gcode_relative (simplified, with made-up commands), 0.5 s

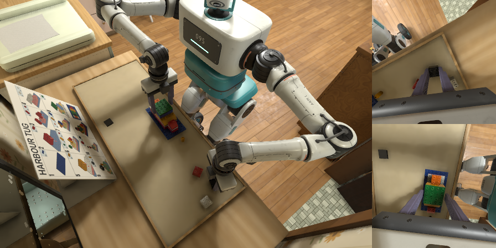R 350 13 97, 0 0 -100, -100 8 0, 72. L 385 382 33, 0 0 -100, 39 92 -1, 31. Base. Camera 638 489 816, -36 -40 -84, -77 64 2

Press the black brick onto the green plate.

T1 G91 G1 X-0.1 Y-0.1 Z13.4
T2 G91 G1 X0.0 Y0.0 Z0.0 A0.0 B0.0 C0.0 S0.0
